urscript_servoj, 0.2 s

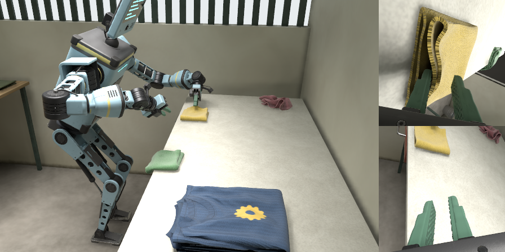R joints 120 89 -96 125 124 -38 -89, 451 -275 979, 39 74 -55, 81 0 58, 20. L joints 67 37 -33 87 97 -80 26, 545 163 846, 0 -80 -60, -1 -60 80, 28. Torso joints 384. Base. Camera 722 -1649 1540, -11 90 -41, 99 12 0
servoj([2.1009, 1.5559, -1.6756, 2.1807, 2.1684, -0.6703, -1.5567]) # right
rq_move(209) # right
servoj([1.1763, 0.6372, -0.5728, 1.5245, 1.6856, -1.3935, 0.4490]) # left
rq_move(189) # left
set_torso([0.384])
set_base([0.000, 0.000, 0.0000])

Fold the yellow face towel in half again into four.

servoj([1.1709, 0.6645, -0.5528, 1.4979, 1.7143, -1.4227, 0.4129]) # left
